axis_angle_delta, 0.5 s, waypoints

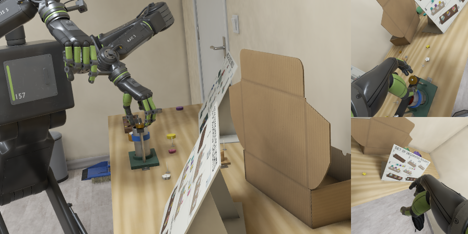R 583 -58 351, -1 -11 -99, 97 22 -3, 39, tips 15 10 125, 15 83 125, 6 44 74, -10 41 66, -22 39 59. L 409 202 146, 1 -1 -100, -91 -41 -1, 40, tips 15 -19 124, 24 -74 125, 6 -74 125, -10 -40 63, -22 -40 56. Base. Camera 1622 -567 525, -77 58 -25, 62 78 -10

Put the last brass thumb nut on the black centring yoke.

right position: 0.0 0.0 0.0; rotation: 0.99 -0.12 -0.09 0.1; gripper: 3.9; thumb: 0.0 0.0 0.0; index: 0.0 0.0 0.0; middle: 0.0 0.0 0.0; ring: 0.0 0.0 0.0; little: 0.0 0.0 -0.1
left position: -0.1 0.0 2.0; gripper: 3.8; thumb: 0.0 -0.1 0.0; index: 0.0 0.0 0.0; middle: 0.0 0.0 0.0; ring: 0.0 0.0 0.3; little: 0.1 0.1 0.3
base: 0.0 0.0 0.0
